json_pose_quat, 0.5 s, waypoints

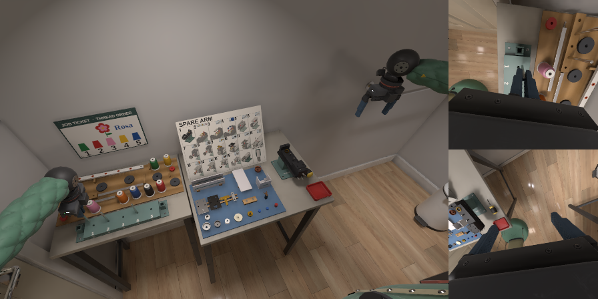R 755 -341 1189, 0 0 -100, 0 -100 0, 110. L 574 857 966, -1 18 -98, 100 6 0, 6. Base. Camera 125 361 1722, 68 -9 -73, -13 -99 0
{"right": {"position": [0.755, -0.341, 1.189], "rotation": [0.000, 1.000, 0.000, -0.001], "gripper": 0.110}, "left": {"position": [0.574, 0.857, 0.966], "rotation": [0.066, -0.682, -0.725, -0.063], "gripper": 0.006}, "base": [0.000, 0.000, 0.000]}

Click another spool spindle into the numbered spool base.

{"right": {"position": [0.755, -0.340, 1.189]}, "left": {"position": [0.566, 0.846, 0.959], "rotation": [0.064, -0.682, -0.726, -0.060], "gripper": 0.000}}
